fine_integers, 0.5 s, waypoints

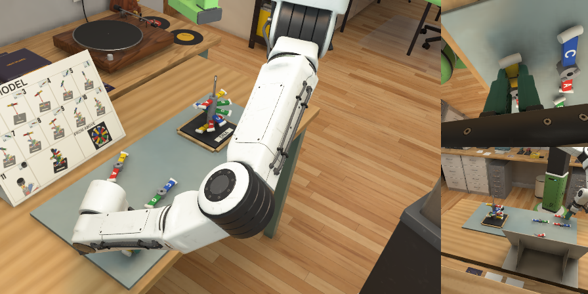R 417 327 825, 9 -33 -94, 97 26 0, 15. Base. Camera -176 612 1683, 58 -51 -63, -59 -80 10
41731,32658,82482,17349,22631,-3076,1476,0,0,0

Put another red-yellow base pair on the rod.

57640,23682,88813,14685,24229,-2567,0,28,-16,-1
